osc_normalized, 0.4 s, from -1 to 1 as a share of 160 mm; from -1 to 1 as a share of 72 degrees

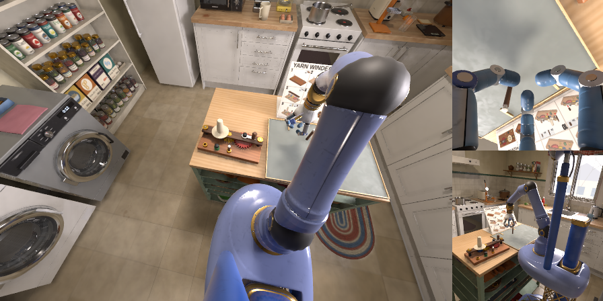R 508 -88 134, 0 0 -100, 96 29 0, 22, tips 0 -19 133, 17 10 132, -16 9 132. Base. Camera 6 163 713, 49 9 -87, 18 -98 0

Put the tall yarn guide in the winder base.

[0.216, -0.538, -0.086, -0.002, 0.002, 0.032, 0.69, 0.000, 0.000, 0.000, 0.000, 0.000, 0.000, 0.000, 0.000, 0.000, 0.000, 0.000, 0.000]
